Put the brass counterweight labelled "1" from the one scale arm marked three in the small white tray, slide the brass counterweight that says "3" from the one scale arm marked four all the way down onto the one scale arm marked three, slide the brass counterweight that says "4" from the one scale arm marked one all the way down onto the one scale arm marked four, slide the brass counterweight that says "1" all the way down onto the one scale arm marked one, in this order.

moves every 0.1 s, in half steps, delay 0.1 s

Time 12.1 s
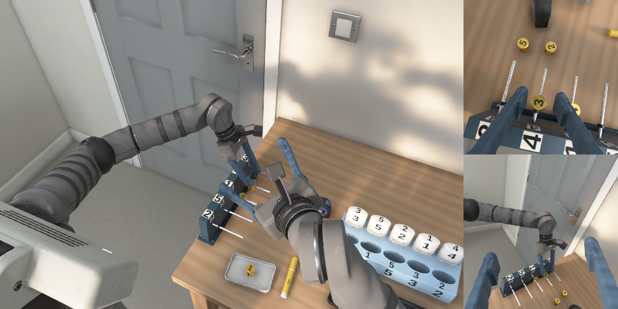C548 R505644374465532588580461546124e575672268 L507739443541590482460500408039e404688421

hold
hold
L500510500
L500522500e503516492
L502538499
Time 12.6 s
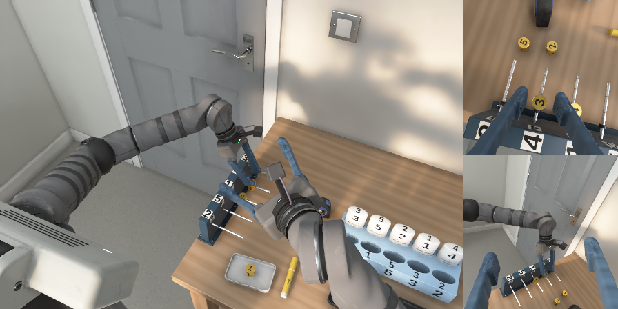C548 R505644374465532588580461546124e575672268 L507740443541590482461500408039e404689421

L502548499
L500546500
L500538500
hold
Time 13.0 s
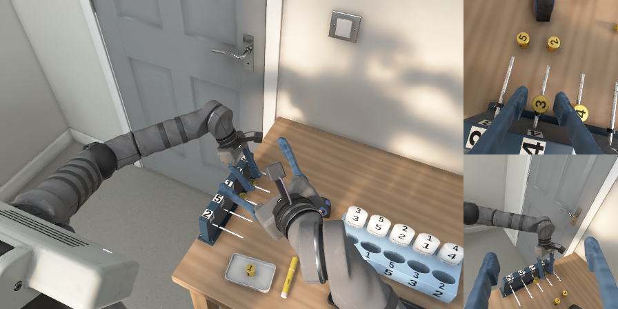C548 R505644374465532588580461546124e575672268 L508746443541590482461500408039e405692420

L500512500
hold
L500502500501500502461
hold
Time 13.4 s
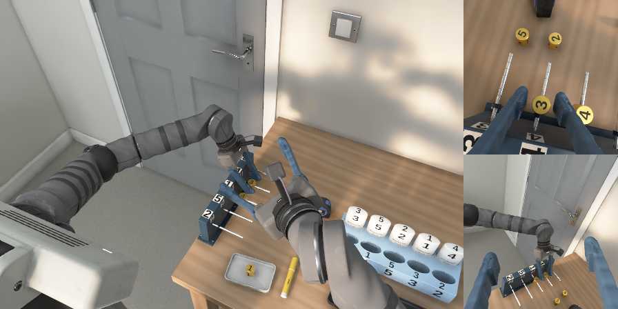C548 R505644374465532588580461546124e575672268 L508749443541590482461500408039e405693419

hold
hold
hold
hold
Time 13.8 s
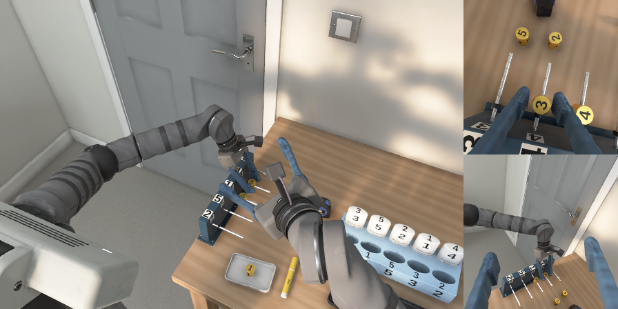C548 R505644374465532588580461546124e575672268 L508749442540590483461500408024e406693419

hold
hold
L509500496
L519500490
L538500482
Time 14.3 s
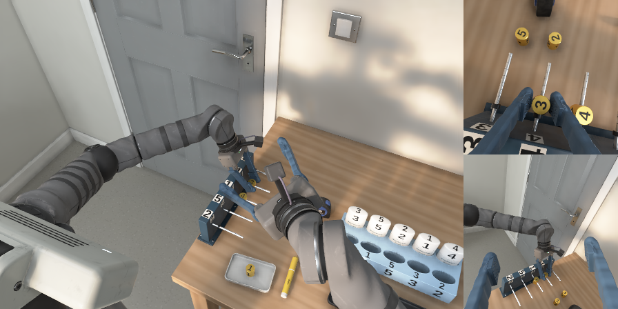C548 R505644374465532588580461546124e575672268 L509749442540590483461500408024e406693419

L554500473
L567500467
L571500463
L567500467
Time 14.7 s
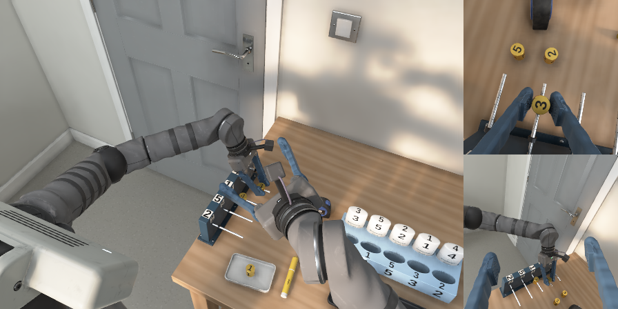C548 R505644374465532588580461546124e575672268 L516749438540590483461500408024e411693418

L559500471
L554500475
L552500484
L551500507
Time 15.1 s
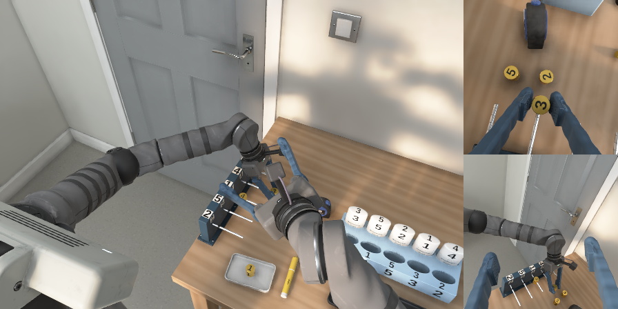C548 R505644374465532588580461546124e575672268 L527749433540590483461500408024e422693416

L549500534
L543500556e571476487
L536498565
L520498557
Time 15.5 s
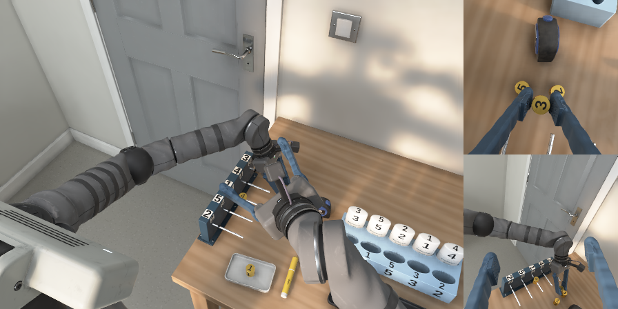C548 R505644374465532588580461546124e575672268 L534749439540590482460499408024e433690414

L502498547
L488498533
L482500523
L484500513
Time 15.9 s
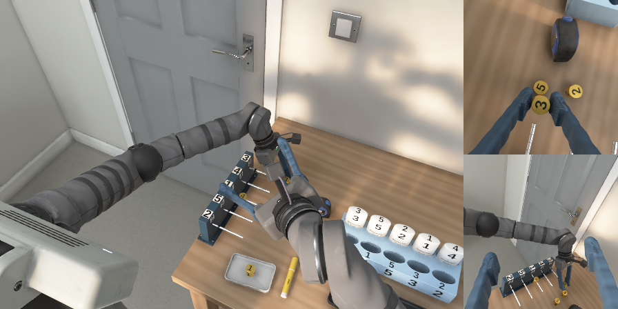C548 R505644374465532588580461546124e575672268 L534749446540590483461500408024e436687414

hold
hold
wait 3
L496498502
L494496502
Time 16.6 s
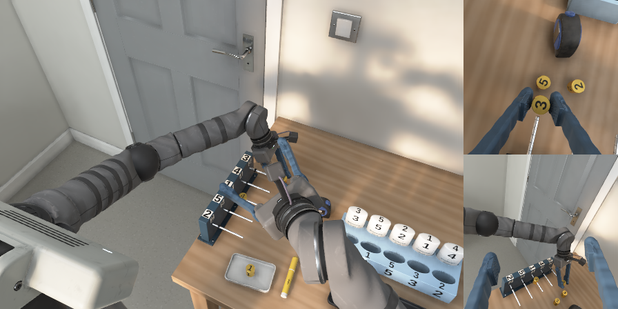C548 R505644374465532588580461546124e575672268 L532749446540590483461500408024e434687415

L491498504
L491498504
L489500505
L490500507
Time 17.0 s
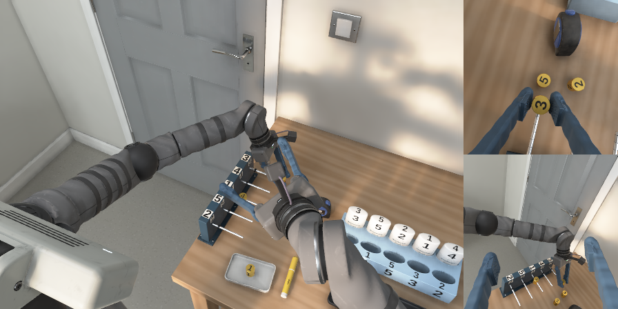C548 R505644374465532588580461546124e575672268 L531749447540590483461500408024e433687415

L488500507
hold
hold
hold
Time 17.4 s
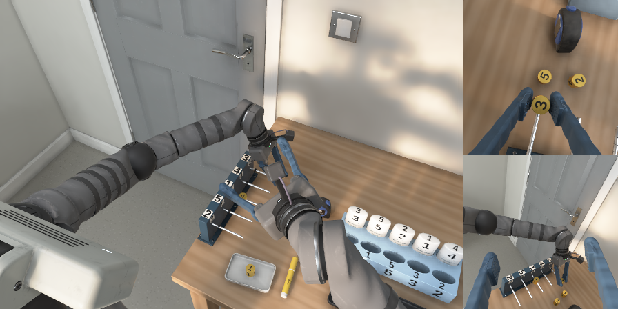C548 R505644374465532588580461546124e575672268 L530749448540590483461500408024e432687416

L498498501
hold
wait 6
L493498503
L484498509
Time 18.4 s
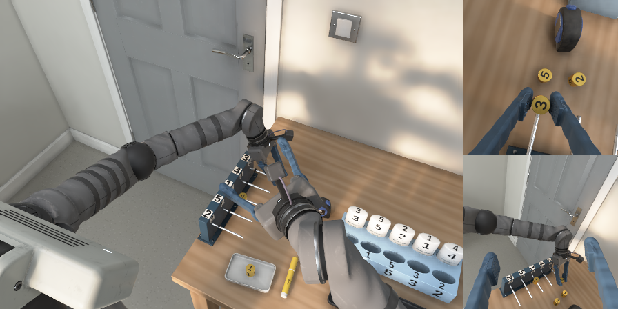C548 R505644374465532588580461546124e575672268 L529749448540590483461500408024e432687416

L466498517
L452498525
L441498529
L437498531
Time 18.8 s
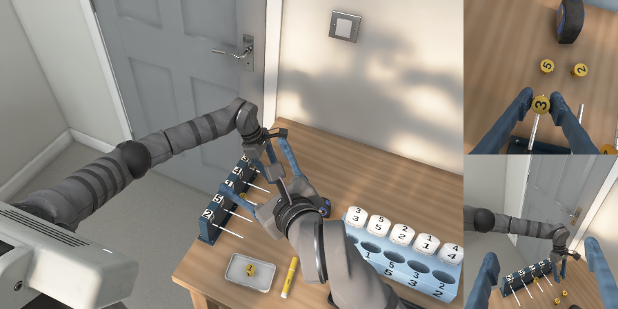C548 R505644374465532588580461546124e575673268 L523749451540590483461500408024e426688418

L446498527
L457498522
L471498514
L479498511
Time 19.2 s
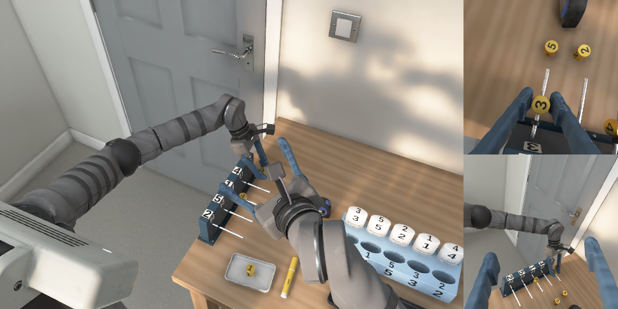C548 R505644374465532588580461546124e575673268 L516749455540590483461500408024e420687420

hold
L493498503500500500516
hold
hold
hold
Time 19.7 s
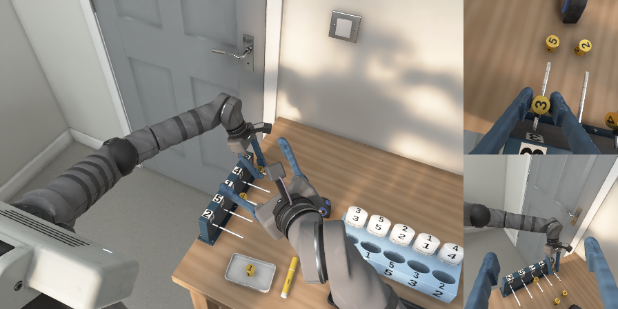C548 R505644374465532588580461546124e575672268 L514749456540590483461500408024e419687420

hold
hold
hold
hold
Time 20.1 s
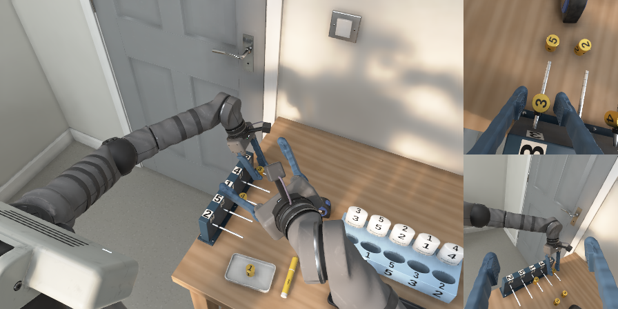C548 R505644374465532588580461546124e575672268 L514748456540590483461500408040e419687420

hold
hold
L500502500
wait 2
L500492500
L500478500
L500452500
L497432493e485480511
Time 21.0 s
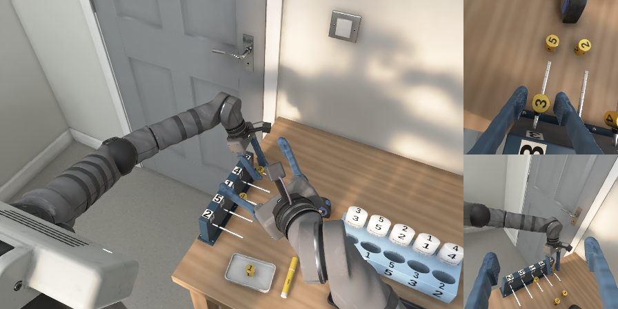C548 R505644374465532588580461546124e575672268 L514747456540590483461500408040e419686420

L482432462e455492511
L465444428e427508507
L450468397501500502500
L444484383
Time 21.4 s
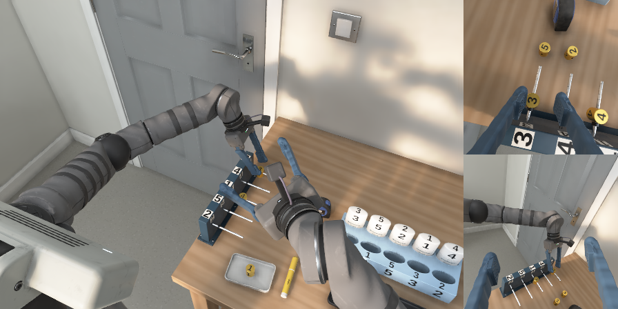C548 R505644374465532588580461546124e575673268 L511737450540590483461501408040e409686422

L445498384499500503500
L451508399
L465518428
L479524457
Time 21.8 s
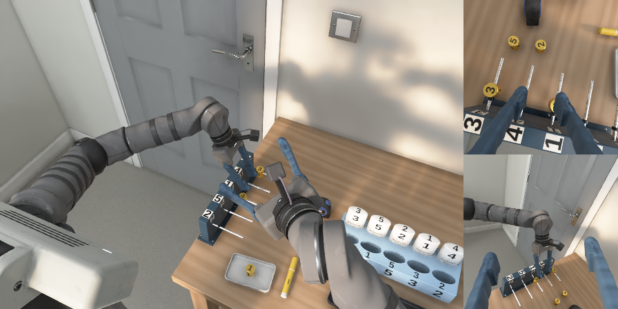C548 R505644374465532588580461546124e575673268 L502736433539591485461501408040e396689421

L491520480
hold
hold
L499502498
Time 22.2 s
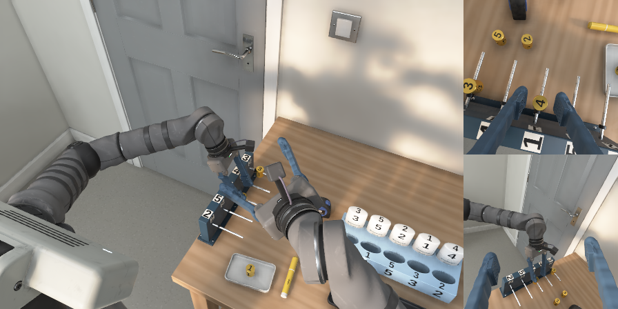C548 R505644374465532588580461546124e575673268 L501739429539591484461500408040e395691420

hold
hold
L500510500
L500522500
L500538500
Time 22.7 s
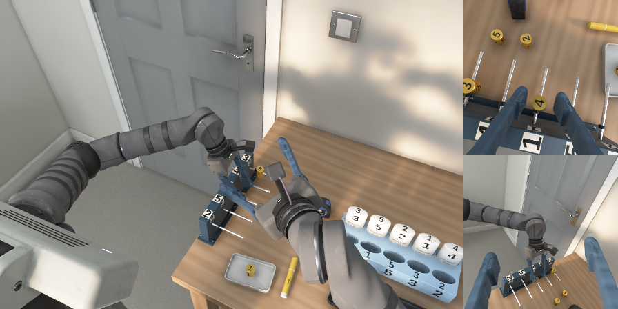C548 R505644374465532588580461546124e575672268 L501739429539591483461500408040e395691420

L499548498
L500546500
L500538500
L500524500
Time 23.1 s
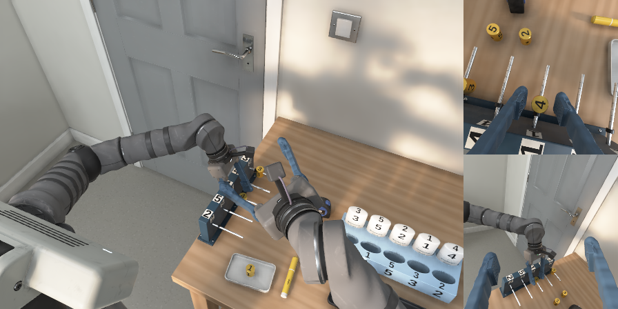C548 R505644374465532588580461546124e575672268 L501746429539591483461500408040e395694418

hold
hold
L500502500500498500460
L500500500
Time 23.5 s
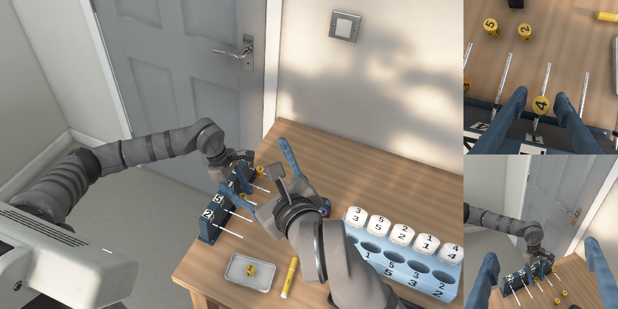C548 R505644374465532588580461546124e575672268 L501749429539591483461500408040e395694418

hold
hold
hold
hold
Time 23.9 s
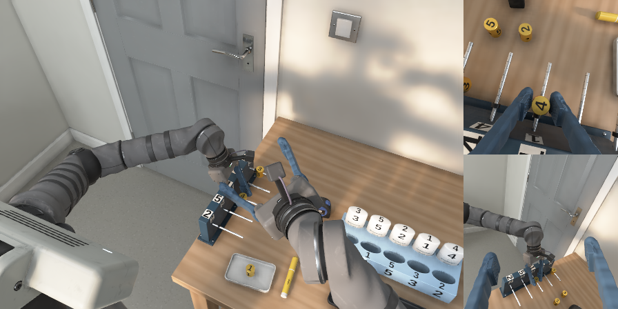C548 R505644374465532588580461546124e575672268 L501749429539591484462500408024e395695418

hold
hold
hold
hold
L500498500
Le501506497
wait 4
